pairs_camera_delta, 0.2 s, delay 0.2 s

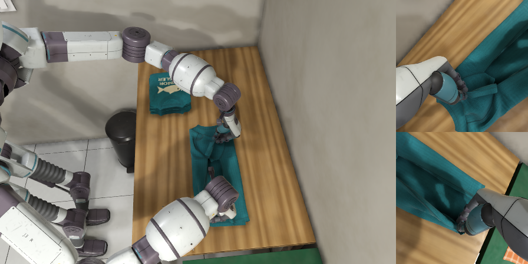R 40 318 1173, -57 51 64, 82 28 50, 0, tips 22 49 154, 30 65 156, 9 62 155. L 88 27 1371, -52 44 73, -84 -39 -37, 0, tips 21 -49 154, 31 -63 155, 6 -62 154. Base. Camera 1181, -3 -58 -81

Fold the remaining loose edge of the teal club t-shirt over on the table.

R: position x=+1 y=-1 z=-2 rotation rx=+0.7 ry=+6.7 rz=-4.9 grip=+30 thumb thumb_x=+0 thumb_y=-18 thumb_z=-1 index index_x=+0 index_y=+20 index_z=+0 middle middle_x=-3 middle_y=+22 middle_z=+0 | L: position x=+0 y=-1 z=+0 rotation rx=-1.0 ry=+6.6 rz=-4.6 grip=+30 thumb thumb_x=+1 thumb_y=+17 thumb_z=-1 index index_x=-1 index_y=-22 index_z=-1 middle middle_x=+0 middle_y=-22 middle_z=-1 | base forward=+0 left=+0 turn_left=+0.0
